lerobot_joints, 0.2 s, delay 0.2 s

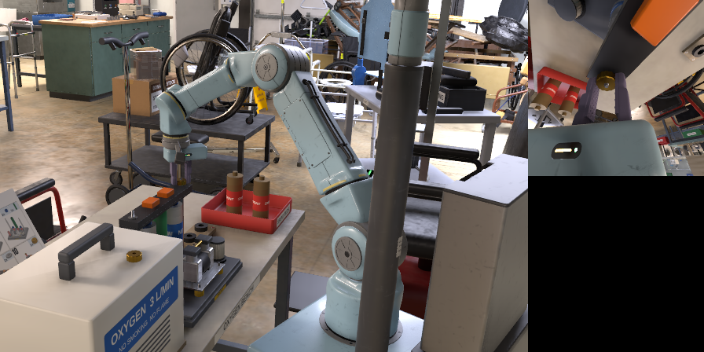R joints 11 36 14 84 -29 72 9, 629 -18 240, 0 0 -100, 40 92 0, 24. Torso joints 501. Base. Camera -419 925 735, 59 -74 -32, -77 -64 4
{"j1.pos": 10.7, "j2.pos": 36.5, "j3.pos": 14.4, "j4.pos": 83.7, "j5.pos": -29.5, "j6.pos": 71.7, "j7.pos": 9.1, "grip.pos": 34, "t1.pos": 500.6, "forward.pos": 0.0, "left.pos": 0.0, "turn_left.pos": 0.0}

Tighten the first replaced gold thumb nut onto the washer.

{"j1.pos": 7.6, "j2.pos": 36.9, "j3.pos": 9.4, "j4.pos": 82.3, "j5.pos": -26.5, "j6.pos": 72.6, "j7.pos": 25.5, "grip.pos": 0, "t1.pos": 500.5, "forward.pos": 0.0, "left.pos": 0.0, "turn_left.pos": 0.0}
